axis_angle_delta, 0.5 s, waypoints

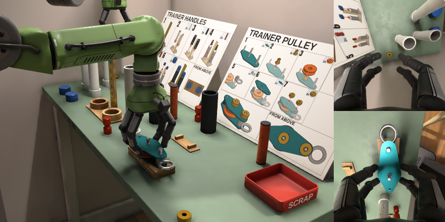R 366 -47 51, 0 0 -100, -91 -42 0, 48, tips 19 -32 146, 18 32 146, -18 31 146, -18 -31 146. L 286 592 193, 1 -4 -100, -98 -20 0, 36, tips 18 26 147, 18 -26 147, -18 -26 147, -18 26 147. Base. Camera 325 -807 455, 10 92 -39, 99 -11 0

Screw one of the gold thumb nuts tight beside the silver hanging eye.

right position: 0.3 -0.7 2.5; rotation: -0.02 -0.10 0.99 2.5; gripper: 5.8; thumb: 0.0 -0.5 0.0; index: 0.0 0.6 0.0; middle: 0.0 0.6 0.1; ring: 0.0 -0.6 0.0
left gripper: 3.6; thumb: 0.0 0.0 0.0; index: 0.0 0.0 0.0; middle: 0.0 0.0 0.0; ring: 0.0 0.0 0.0
base: 0.0 0.0 0.0
